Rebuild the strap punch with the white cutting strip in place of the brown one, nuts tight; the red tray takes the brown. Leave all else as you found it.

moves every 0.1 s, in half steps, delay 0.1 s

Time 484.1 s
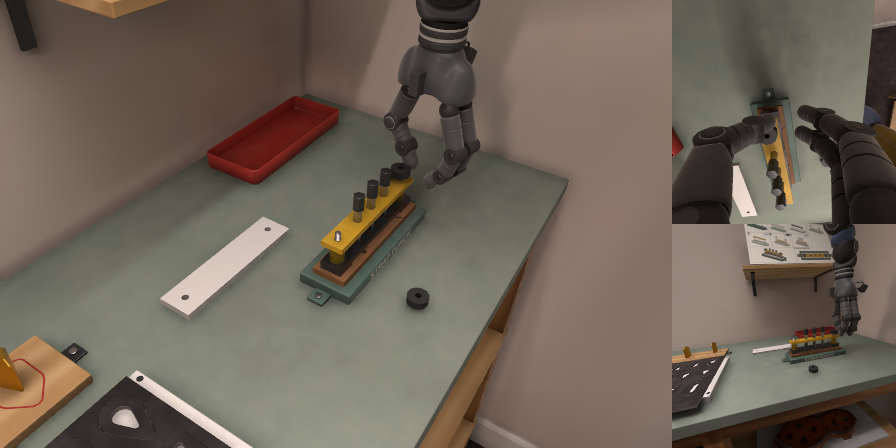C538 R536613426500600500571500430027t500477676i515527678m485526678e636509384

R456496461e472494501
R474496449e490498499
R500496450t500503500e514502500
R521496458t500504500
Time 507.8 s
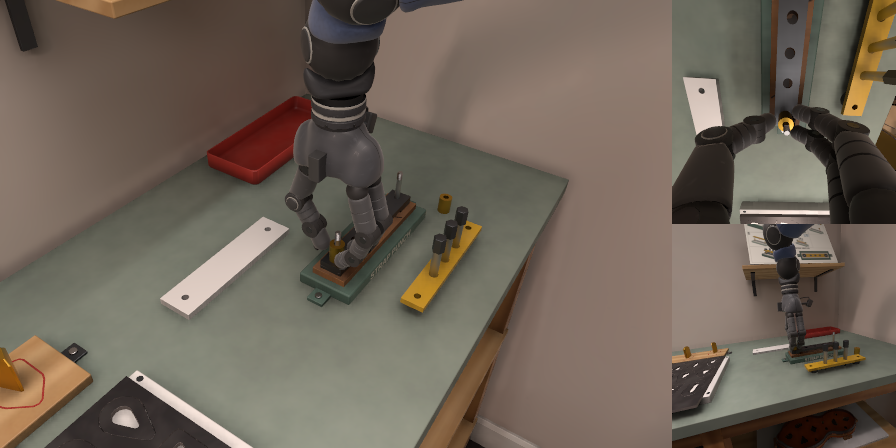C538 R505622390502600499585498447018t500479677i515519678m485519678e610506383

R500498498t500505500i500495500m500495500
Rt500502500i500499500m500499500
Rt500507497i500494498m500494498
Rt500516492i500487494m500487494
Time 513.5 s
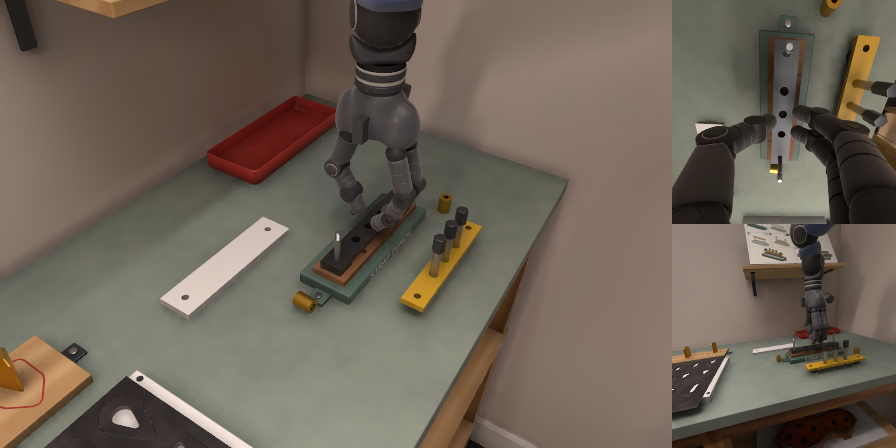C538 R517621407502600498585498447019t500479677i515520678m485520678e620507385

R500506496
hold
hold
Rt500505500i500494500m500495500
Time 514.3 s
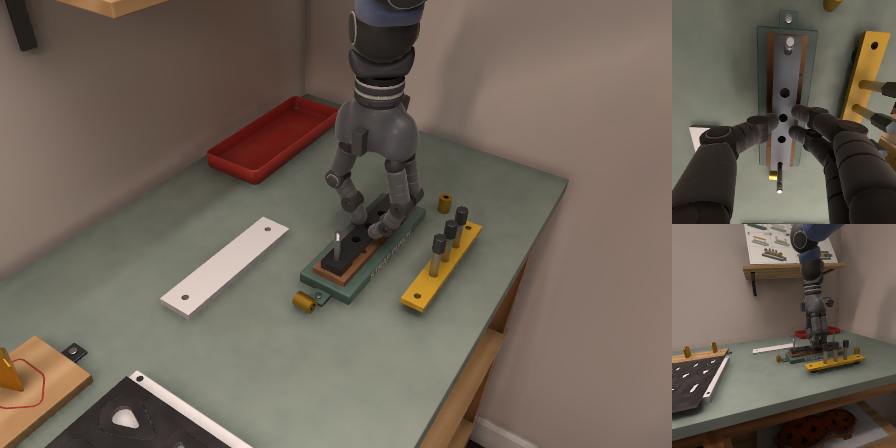C538 R517623407501600499585498447013t500482677i515519678m485517679e620509386

Rt500505500m500498500
Rt500501500i500498499m500498499
Rt500511495i500490497m500490496
Rt500521489i500482493m500481492
Rt500528484i500477490m500474488
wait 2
R500488498
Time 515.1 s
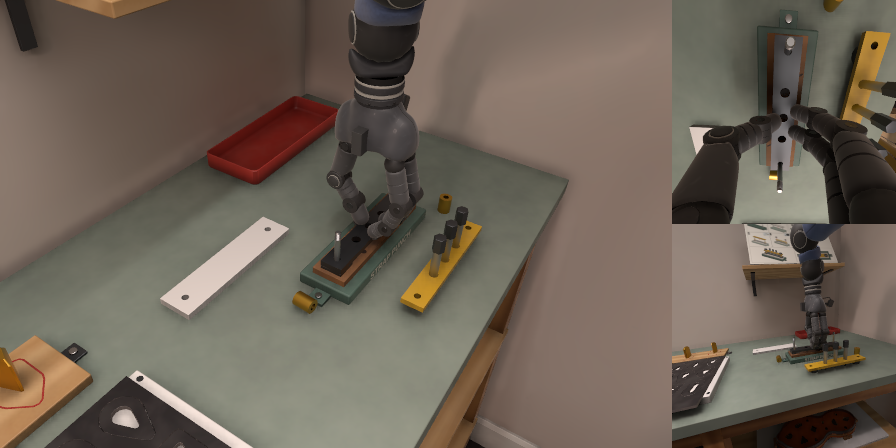C538 R517623407501600499585498447010t500485677i515517678m485517679e620509386

R500472498
R498452498
R498440496
R500438496e500474482
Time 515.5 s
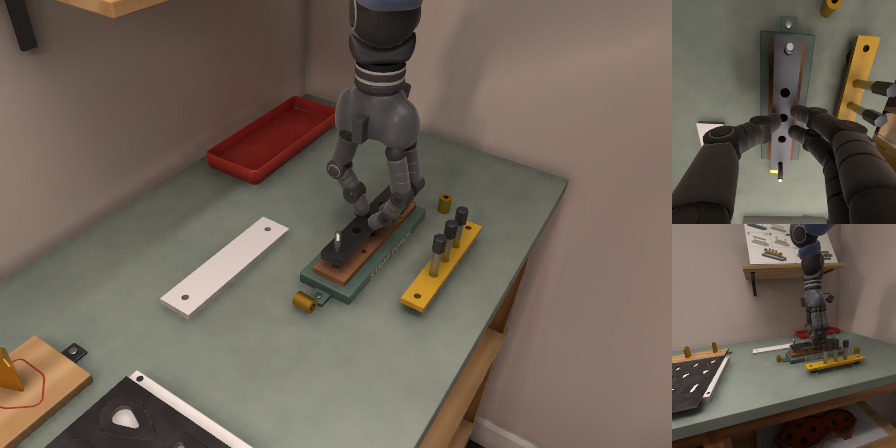C538 R517618407501600499585498447010t500485677i515517678m485517679e620507384

R500446498e498476482
R500458498
R498470498
hold
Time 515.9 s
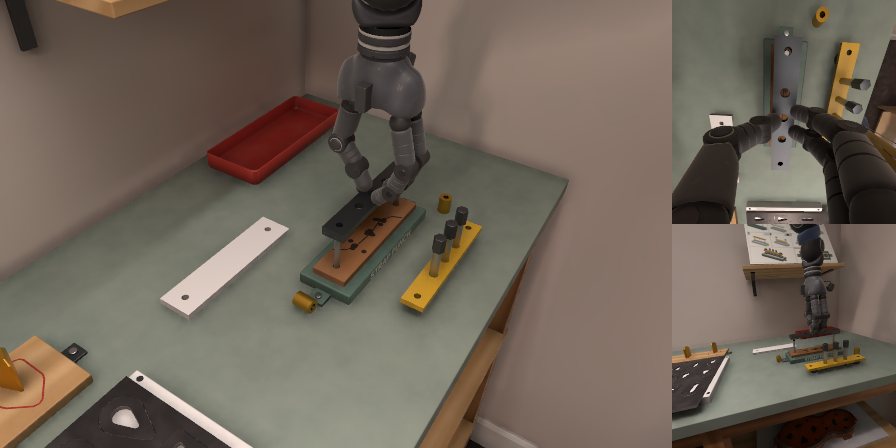C538 R517608407501600499585498447010t500485677i515517678m485517679e621502380

R498490496
hold
hold
R497480488
R495468471
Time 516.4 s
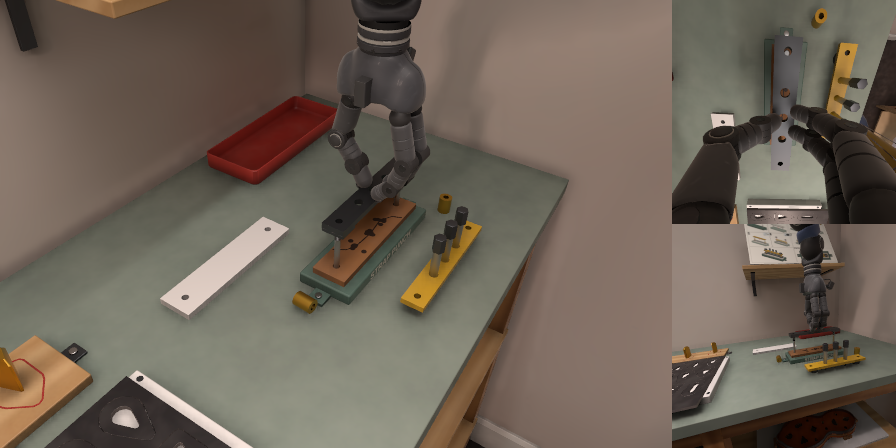C538 R517607407501600499585498447010t500485677i515517678m485517679e621501380

R491478441
R486504414
R483522399e490502503
R483526397e485502504
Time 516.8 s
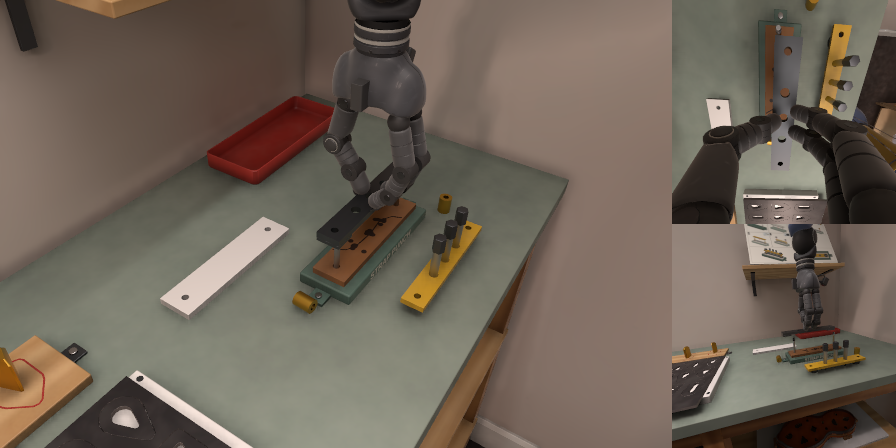C538 R515605396501600499585498447010t500485677i515517678m485517679e621500379

R484528396500500500500e481506506
R484528396e477510507
R483528397e471508505
R483528397498500500500e465508504
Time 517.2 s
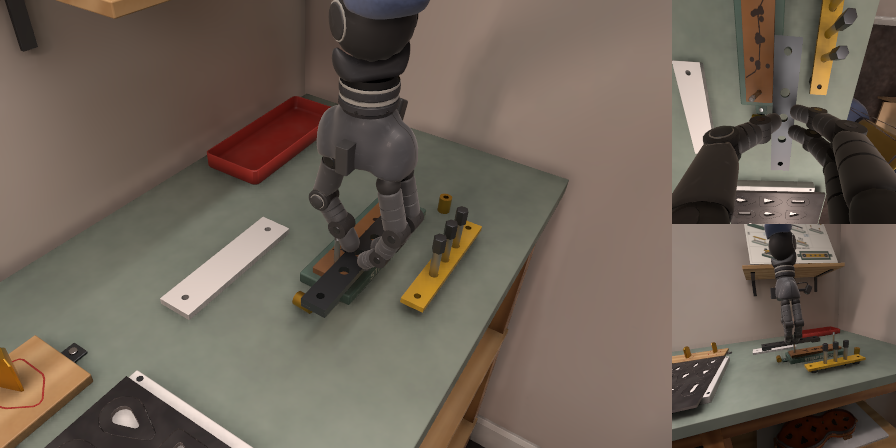C538 R512612375502600500585499447010t500485677i515517678m485517679e617500379

R481536399e459512507
R484542410e459516509
R489548434e464522514
R496550463e474528519
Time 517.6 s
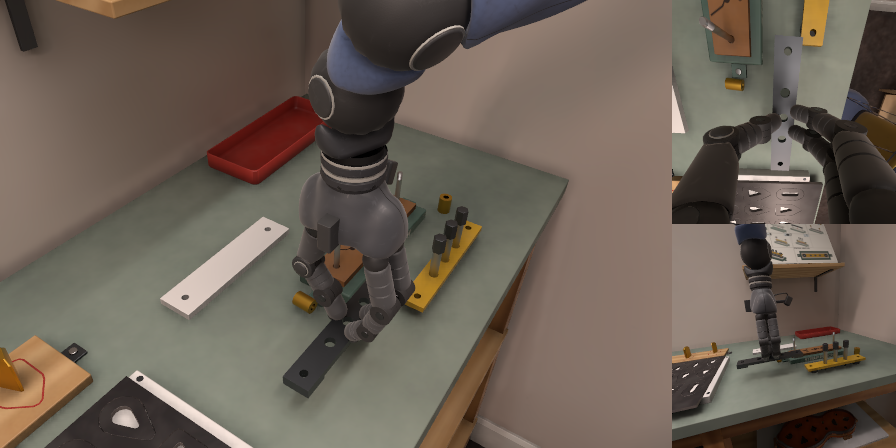C538 R508620355502600500585498447009t500485677i515517678m485517679e609500379

R498542486e484528518
R501532494m500475488e490522515
R500514496t500520489i500483493m500481492
Rt500505496i500494497m500494496
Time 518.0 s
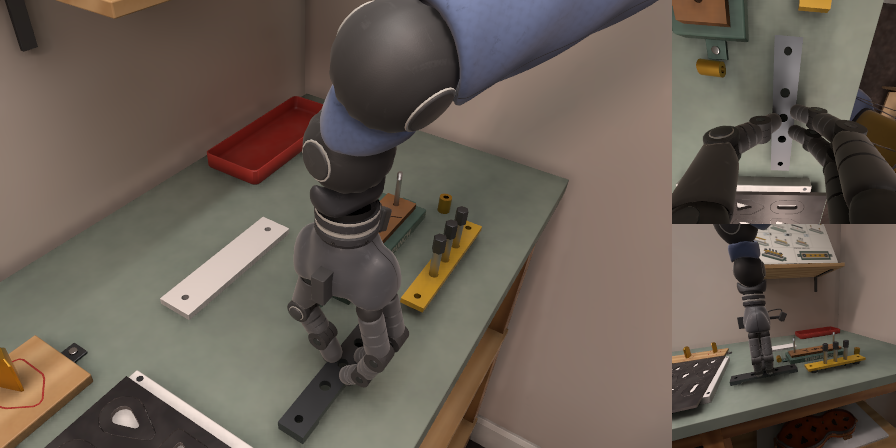C538 R508630351502600499585498447009t500485677i515517678m485517679e604505382

Rt500495500i500502500m500502499
Rt500493500i500503500m500504499
Rt500493501
Rt500496501
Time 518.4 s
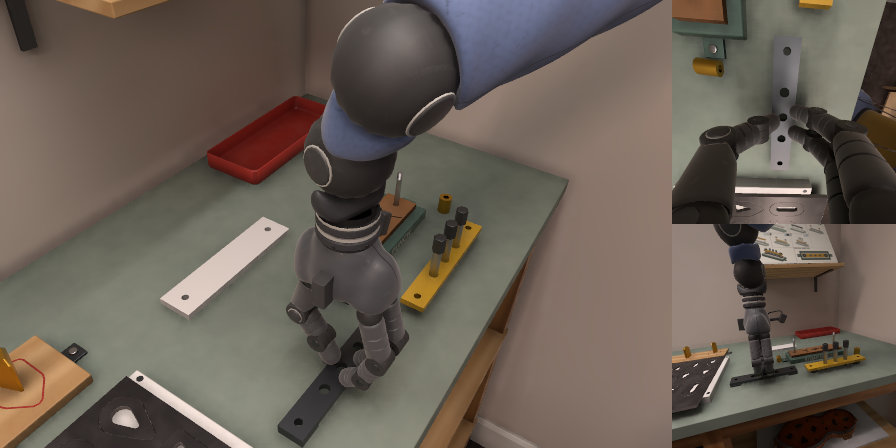C538 R508630351502600499585498447013t500482676i515517677m485517677e604505382

Rm500501500
hold
R500498498
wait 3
R498476498
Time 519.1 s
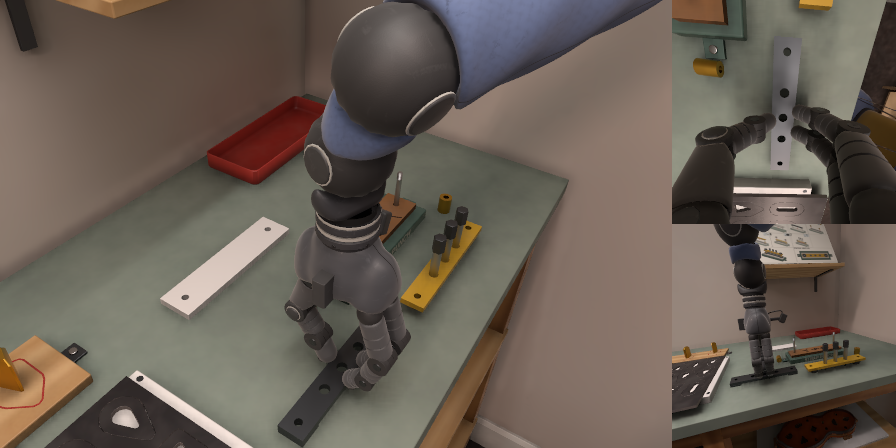C538 R508630351502600499585498447020t500478677i515520678m485520678e604505382

R500450500i500501500
R504428517
R507420541t500498499i500503500m500502500e541470478
R512436572t500498499
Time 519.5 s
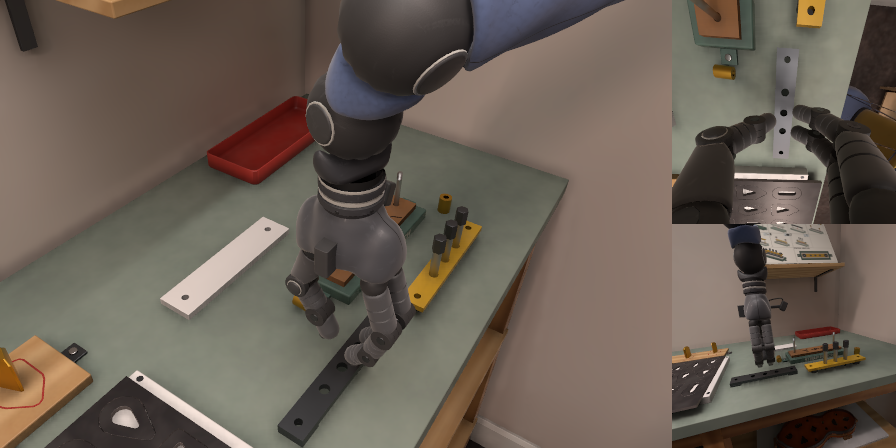C538 R508619354502600499585498447020t500478677i515521678m485520678e608502380

R516460594t500496500i500504500m500504500
R518476605
R518480607t500496500i500504500m500504500e530506505
R518478605t500497500e524502501
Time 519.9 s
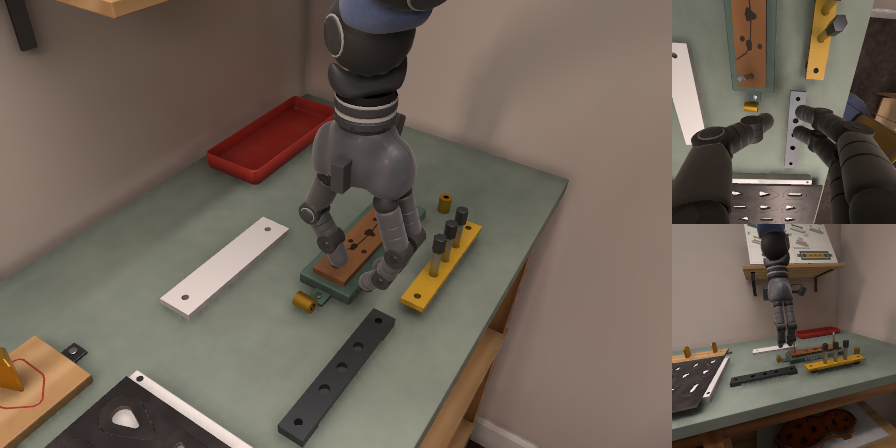C538 R512611374501600498585498447027t500474677i515524678m485524678e617500379

R518478605t500496500i500504500m500504500e520502500
R518478605504500500500e514504504
R519486603t500497500i500503500m500503500e507508507
R515522582e500522516
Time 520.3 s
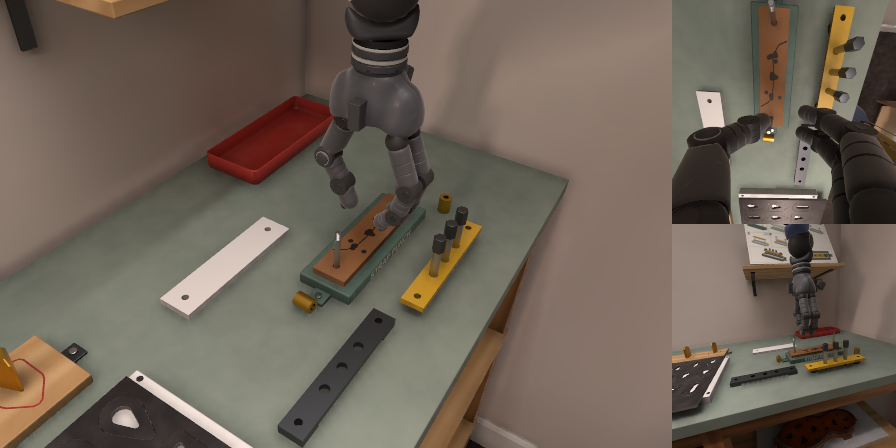C538 R516607396501600498585498447035t500471676i515528678m485528678e621500379

R510562557t500499500i500501500e495536528
R503582527e492542531
R501578506e495542530
R500558496e498534522
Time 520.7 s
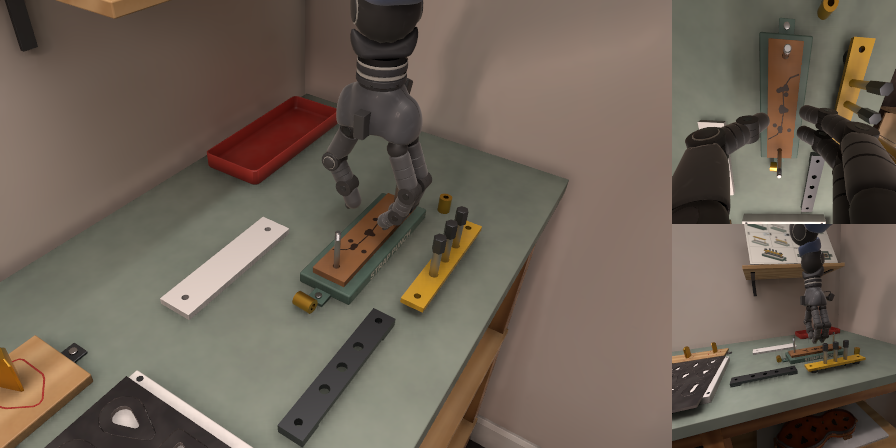C538 R517620407501600499585498447038t500469676i515529678m485529678e621506384

R500536496e498524516
R498516496e499512508
hold
hold
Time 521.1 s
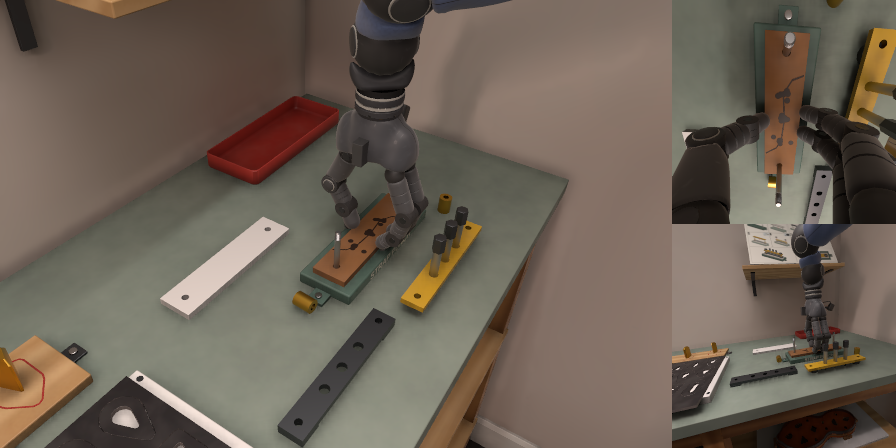C538 R517627407501600500585499447037t500470676i515529678m485529678e620510386

Rt500503500i500496500m500496500
Rt500504500i500495500
Rm500496500
Rt500504500i500495500m500495500
Rt500505500i500495500m500495500
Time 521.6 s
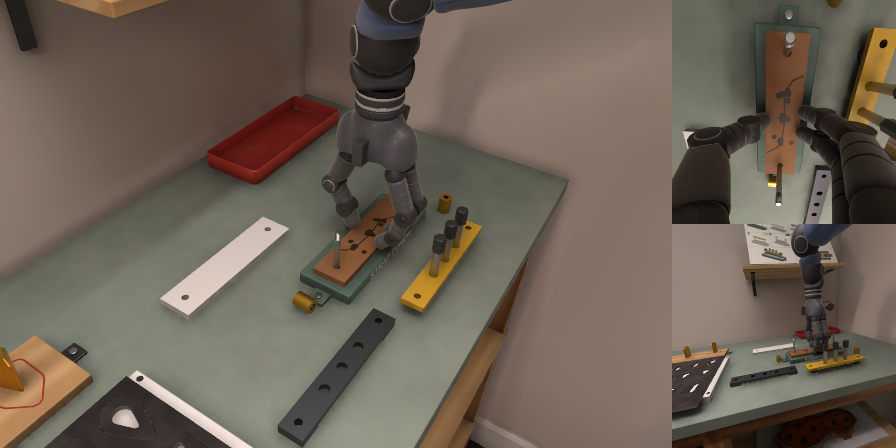C538 R517627407501600500585499447033t500471677i515527678m485527678e620510386

Ri500495500m500495500
Rt500505500i500494500m500495500
Rt500505500i500494500m500499500
Rt500505499i500495499m500496499
Rt500516494i500487495m500487495
Rt500527488i500478491m500478492
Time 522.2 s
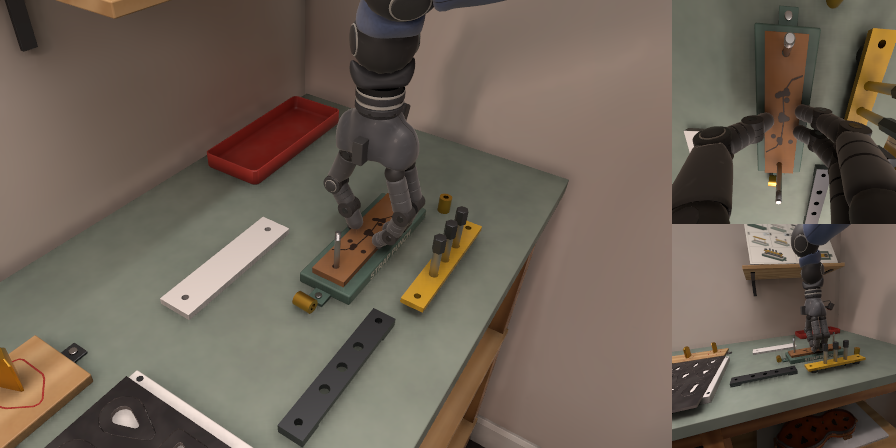C538 R517626407501600500585499447026t500475677i515524679m485524679e620510386

Rt500530485i500475489m500475490
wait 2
R500486498
R500468498
R500448496
R498438496
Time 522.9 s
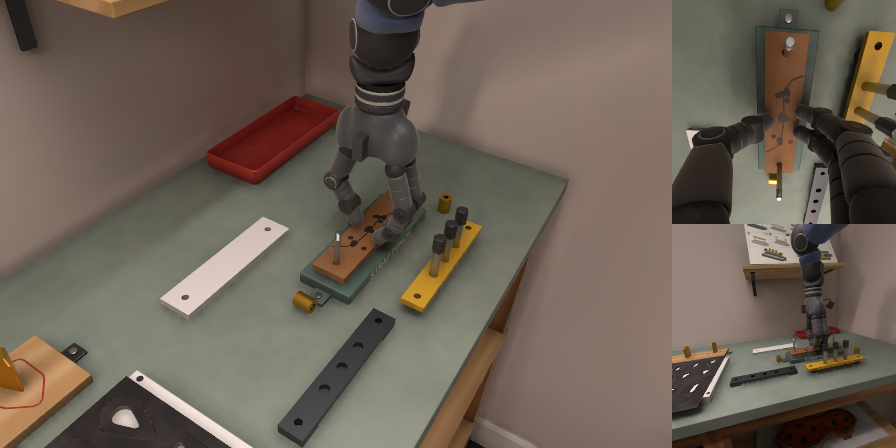C538 R517624407501600499585499447026t500475677i515524679m485524679e620509386

R498436496
R498442496500500500500e500476484
R500454498e500480486
R500466498
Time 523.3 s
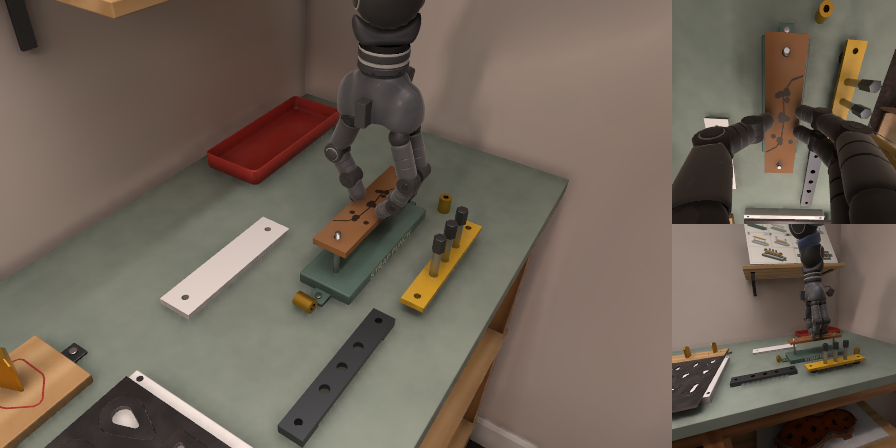C538 R517612407501600500585499447026t500475677i515524679m485524679e622504382

R500484498
hold
hold
hold
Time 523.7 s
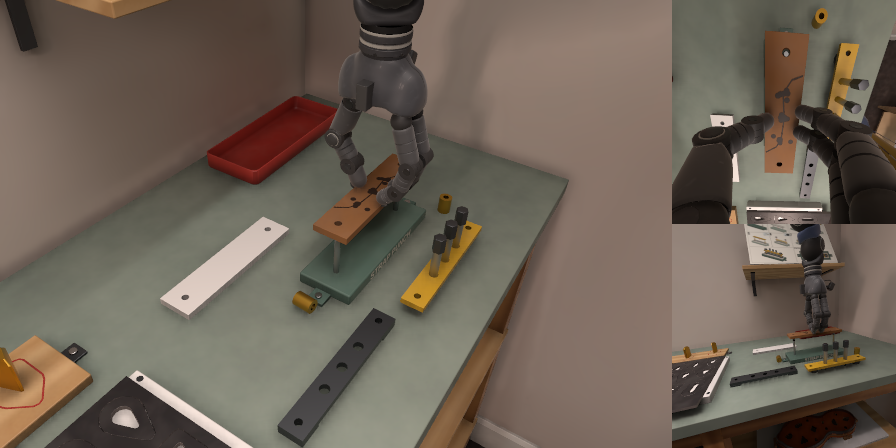C538 R517608407501600499585499447026t500475677i515524679m485524679e622502380

R490488513502500502500
R480482534505500507500
R467490563509500513500
R458504584512500519500e506528521
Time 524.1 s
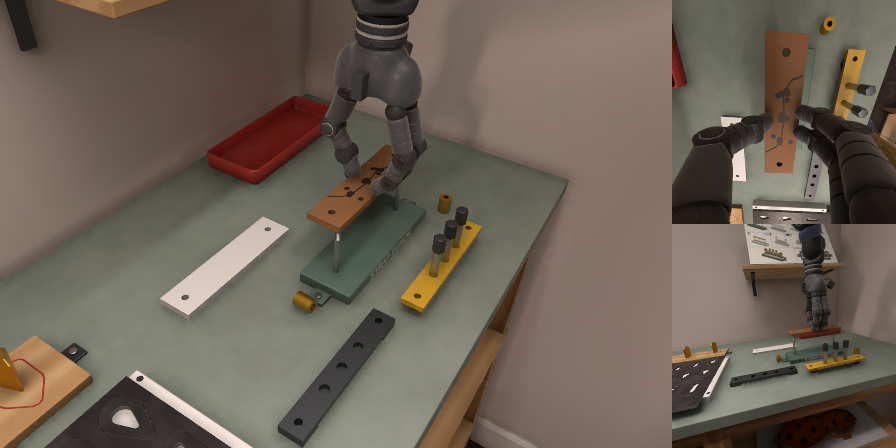C538 R515606412498600502585503447026t500475677i515524679m485524679e621502381

R453512593514498522500e507540527
R453514595516498522500e509562541
R451514597516500522500e509568543
R451514599515500524500e509574545
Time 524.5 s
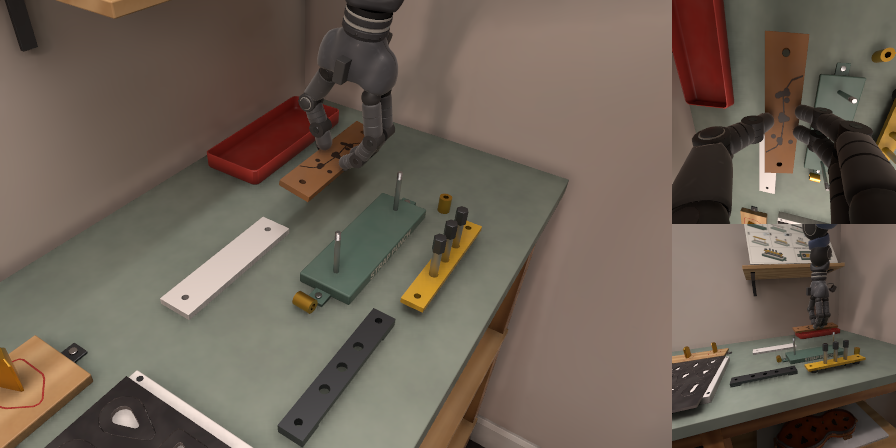C538 R504609433484598510584519449026t500475677i515524679m485524679e621509386

R451512597515500524500e507576543
R453514597515500524500
R451514597515498524500
R451512595515498524500
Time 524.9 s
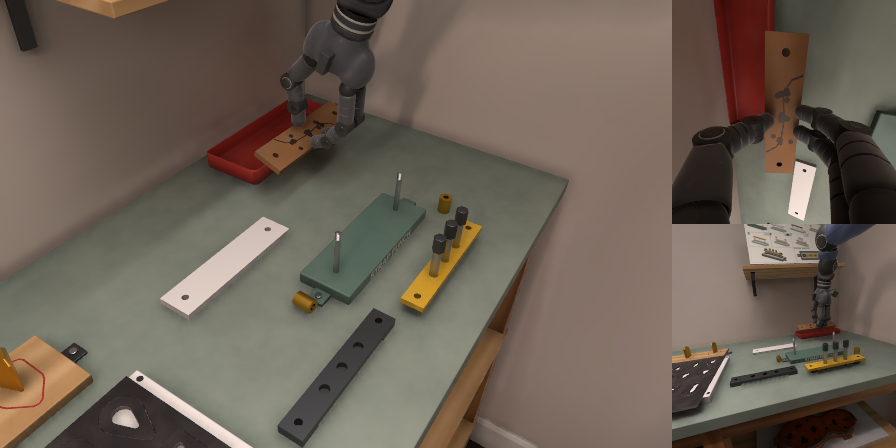C538 R494613454469593519579537452026t500475677i515524679m485524679e621523394

R456512586516500522500
R463510576514500518500e492540517
R471506557510500515500e490530513
R480502538507500511500
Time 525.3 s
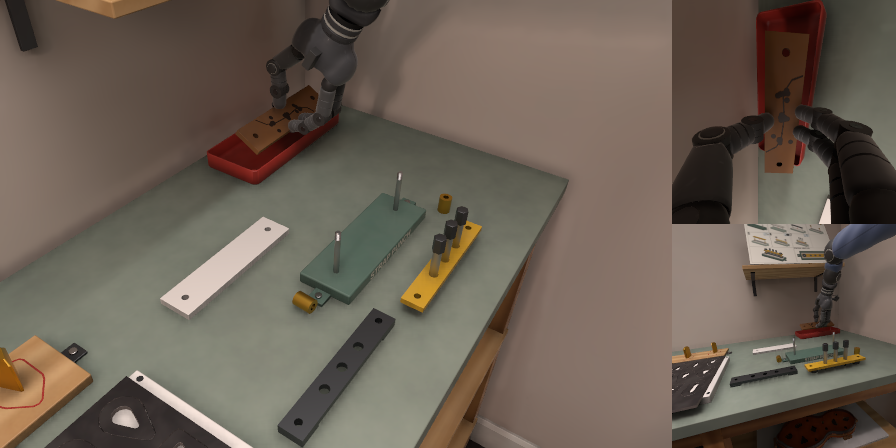C538 R485616472457586526574550456026t500475677i515524679m485524679e619531398

R490500517505500507500
hold
hold
hold
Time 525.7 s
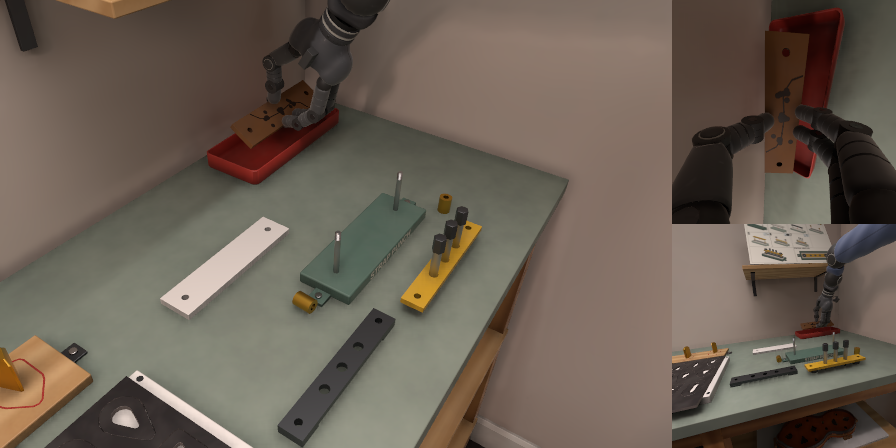C538 R483616476454584528572554458026t500475677i515524679m485524679e619533399

R492510501
R485522506
R483530508
R485526508
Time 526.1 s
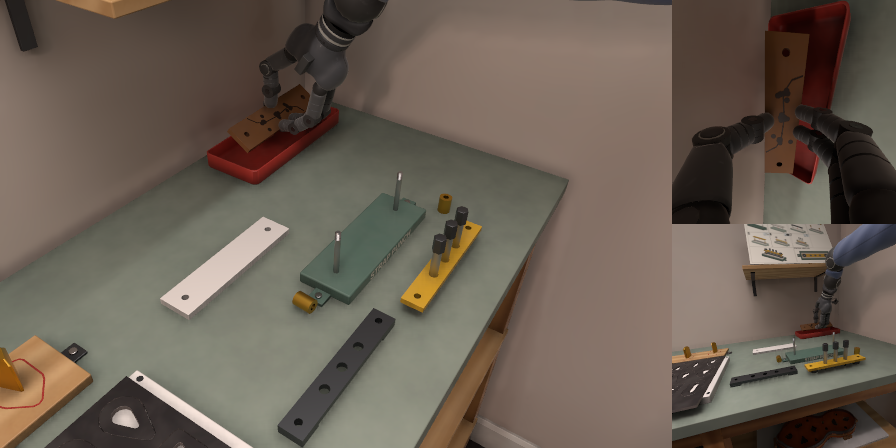C538 R481620477454584529572554458026t500475677i515524679m485524679e617535399

R485522504
R485518504t500530486
R492510501t500522491i500482493m500482493
Rt500508497i500494497m500494497
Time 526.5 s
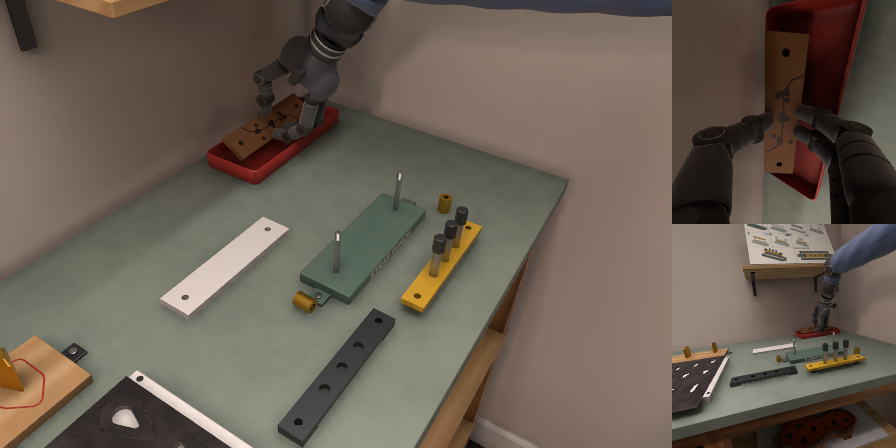C538 R478625479454584529572554458026t500475677i515524679m485524679e613538400

Rt500497500i500503499m500503499
Rt500495500i500504499m500504499
Rt500495500i500505500m500505500
Ri500503500
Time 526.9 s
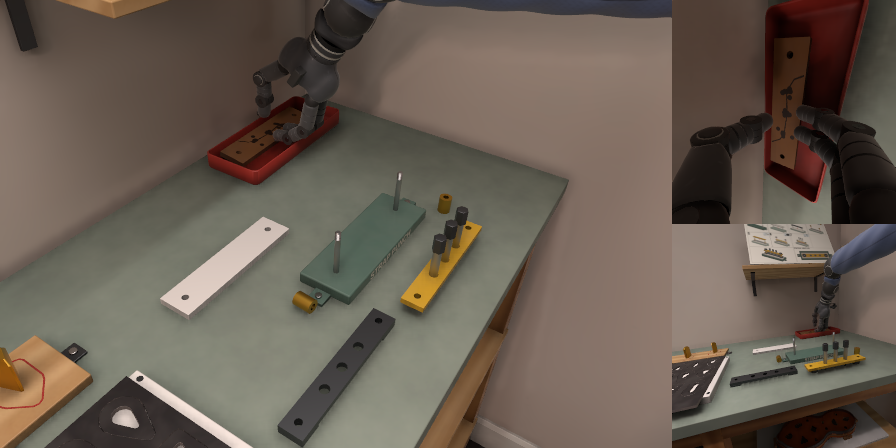C538 R478625479454584529572555458031t500472677i515526678m485526677e613539401

Rt500499500
Rm500503501
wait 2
R503478494i500501501
R504460486
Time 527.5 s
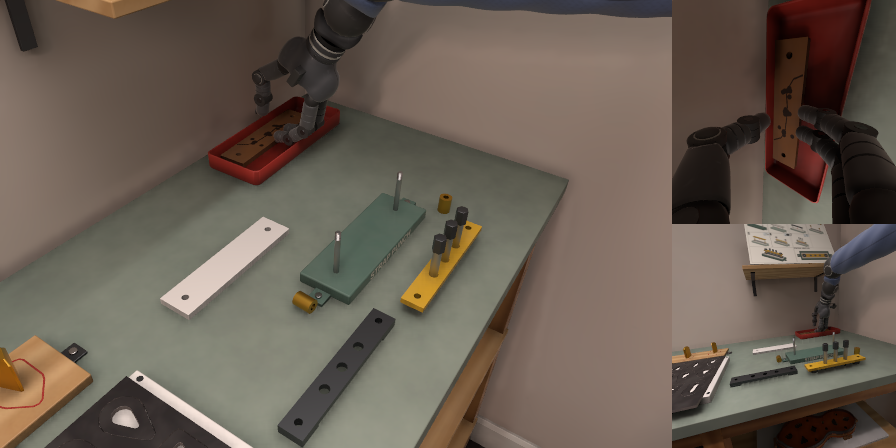C538 R478625479454584529572554457035t500470677i515527678m485528678e613538400

R503456454498502498500m500500499
R501468420495502493500i500499500m500499500
R491484398493502489500m500498500e491470487
R484498392493502489500e477470487
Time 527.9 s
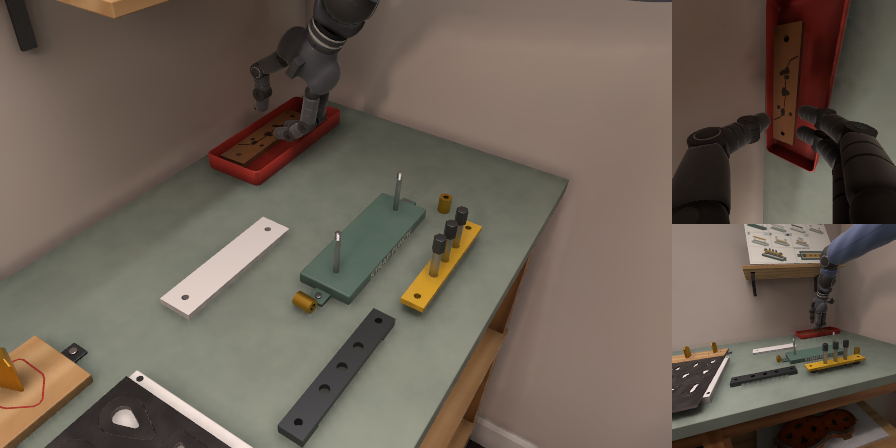C538 R479618468456586527573552456036t500470677i515528679m485529678e615534399

R478504391493500487500e469478490
R478504391491500487500e465484492
R478504393491502489500e461484492
R478504391491502489500
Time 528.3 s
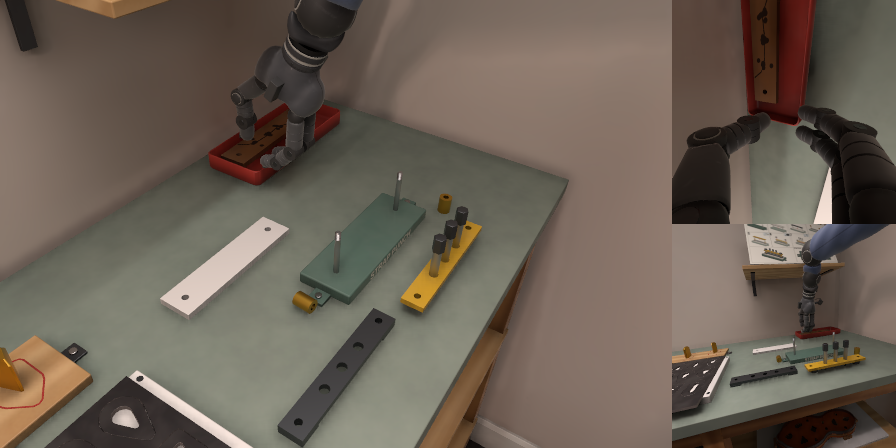C538 R475620446463590523577543453035t500470677i515528678m485527678e611528396

R480502393491502487500
R480504393491500487500m500501500
R480504393491500487500
R478504393491502489500e449486484
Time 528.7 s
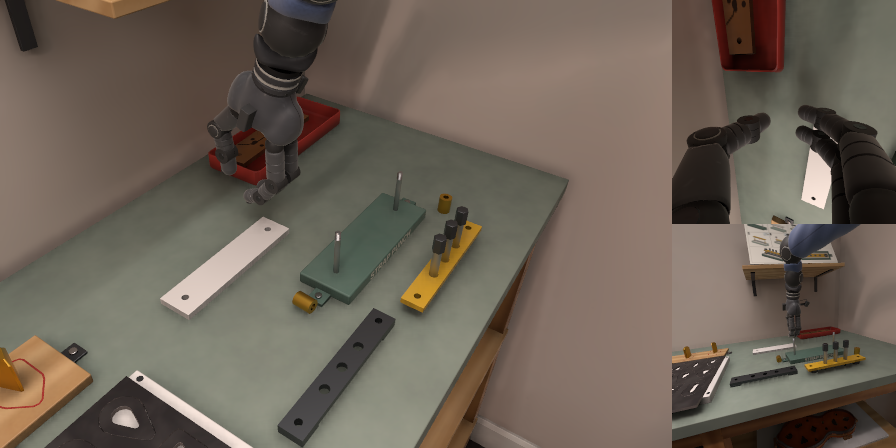C538 R471621423471594519579534450035t500470677i515528678m485528678e603524394

R476506391491502489500e445486484
R477510399491500489500e443492486
R474520427493500491500
R474532459495502493500
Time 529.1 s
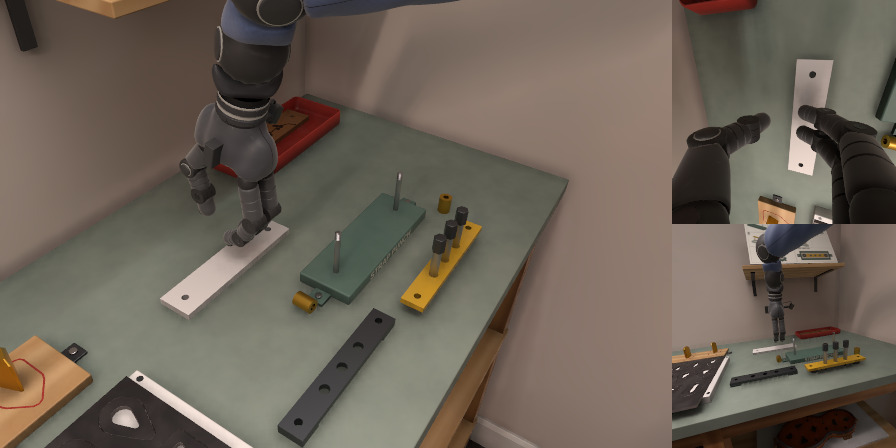C538 R466623402478597514581526447035t500470677i515528678m485528678e593520390

R482534482
R491528493
R500512498
Ri500502500
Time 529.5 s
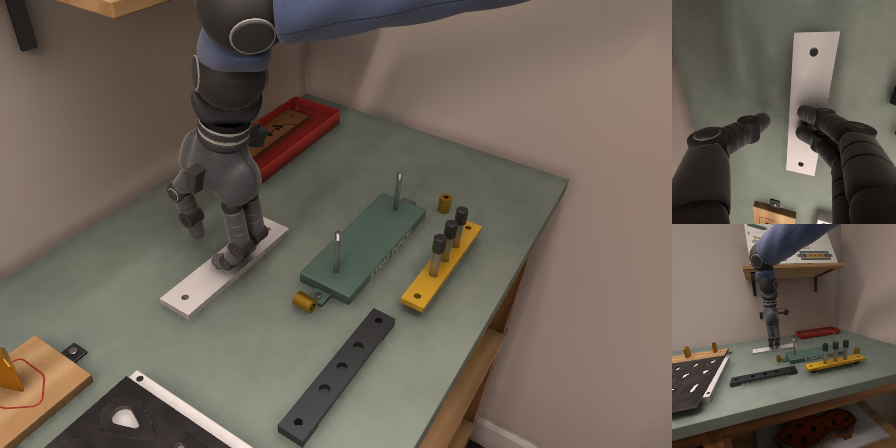C538 R463629399481597512581523446034t500470677i515526678m485527678e586523390

hold
hold
R505506489498498498500i500504501m500503501
R513506477497500494500
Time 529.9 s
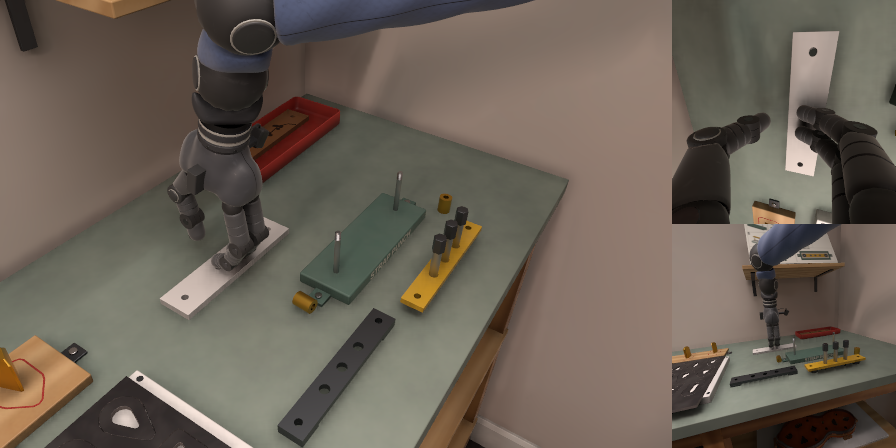C538 R463630398481597512581522446033t500470677i515526677m485526677e586523390

R520506468495500491500i500505502
R520506466495500489500i500507502m500506502
R519506472495500491500i500507503
R512506479497500494500i500508503m500507503
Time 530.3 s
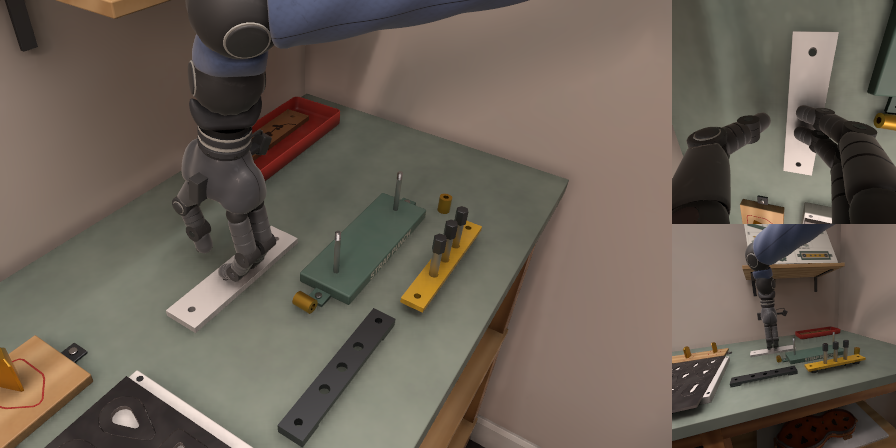C538 R467630393487599508582515446032t500470677i515525677m485525677e584522389

Ri500508503m500507503
Ri500508503m500507503
R502506496i500508502m500507502
Ri500508502m500508502
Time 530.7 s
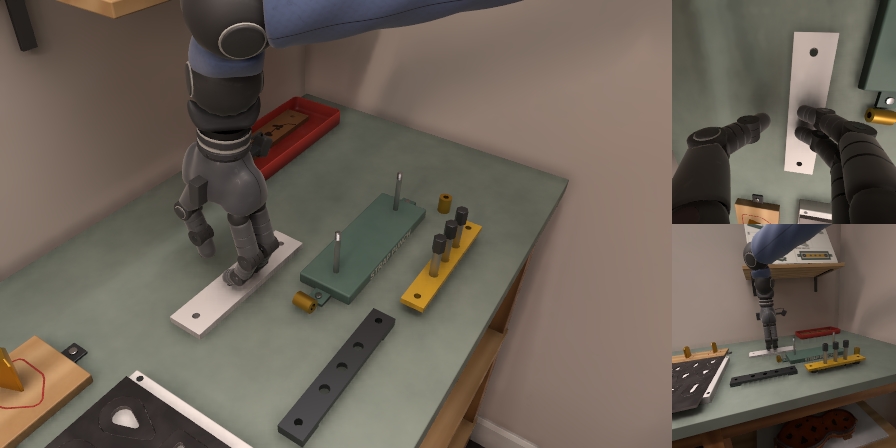C538 R468630391489599507583513445033t500470677i515526678m485526678e583522389

R502504496i500508502
R502492498500500500500
R504480496498500498500t500499500i500508502m500508502e503488494
R515476488495498491500i500504501m500503501e495480487
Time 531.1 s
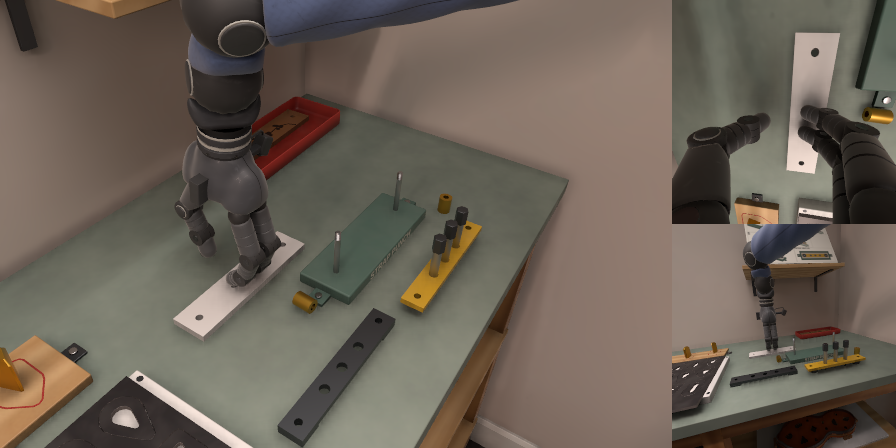C538 R468629391490599506583512445040t500470677i515533679m485532679e583521388

R527480479490498485500i500497499m500497499e484472480
R527490479490500485500i500494498m500495498e478472477
R517494488493500487500e480476480
R509496493e487490488
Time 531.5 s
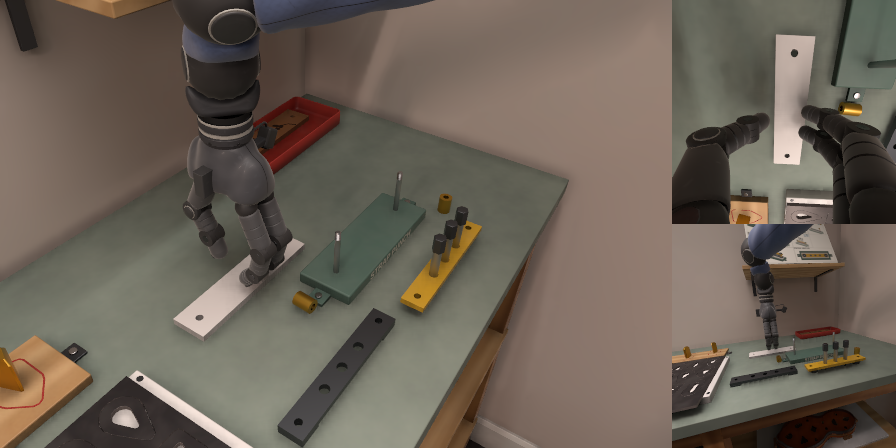C538 R473626388499600500584501445039t500470677i515531679m485531679e582515384

hold
Rm500499500
hold
R500500496
R505510494
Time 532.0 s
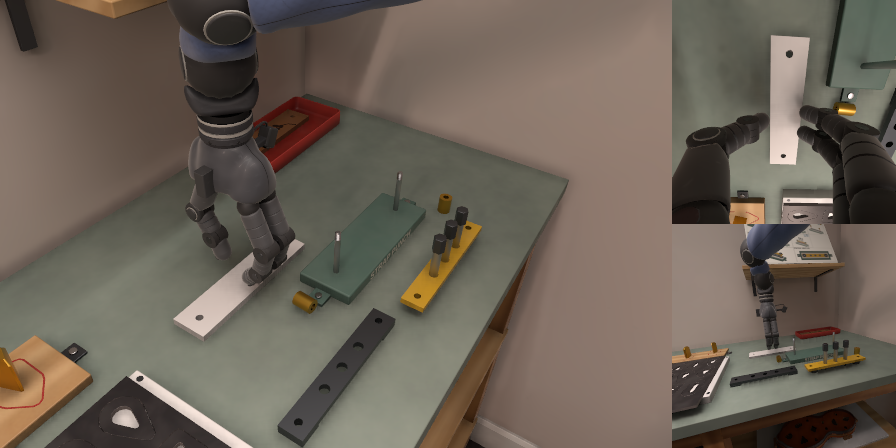C538 R474626387501600499584499446038t500469677i515529678m485529678e580513383

R509520493500498500500
R507524495
R502522496
hold
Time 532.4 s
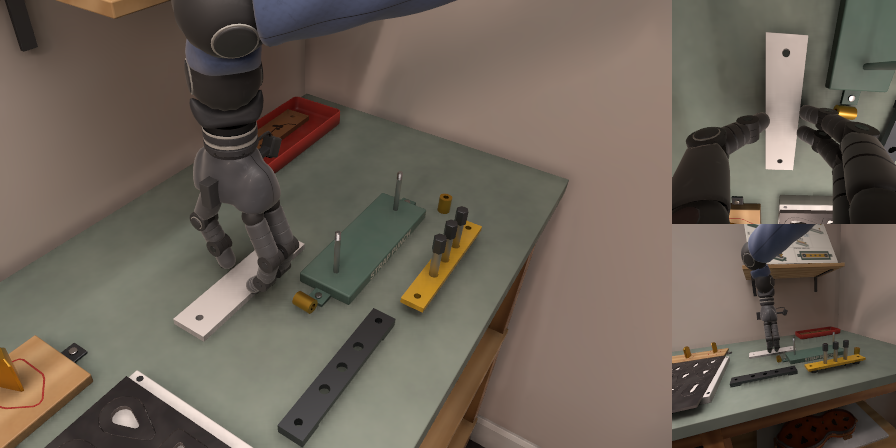C538 R475630387501600499584499446037t500469677i515529678m485529678e581515384

R498502498
hold
Rt500504500i500495500m500495500
hold
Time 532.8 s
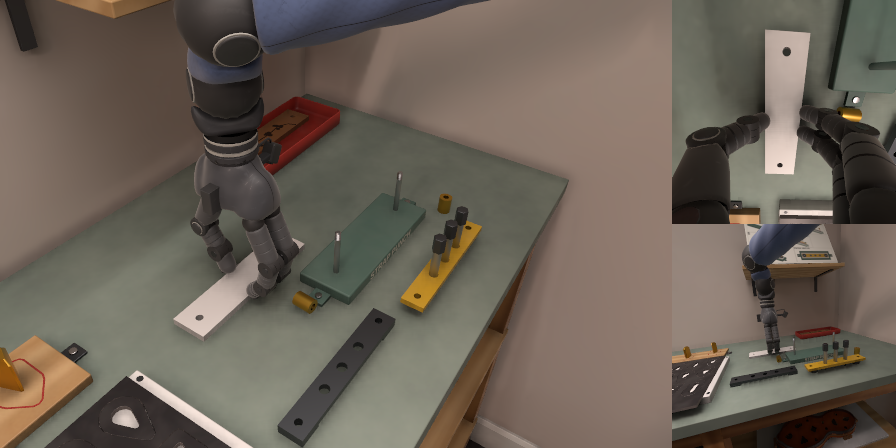C538 R475632387501600499584499446037t500470676i515529678m485529678e581516385

R500500496t500504500
Rt500505500i500501500m500501500
hold
Rt500506500
Rt500506500
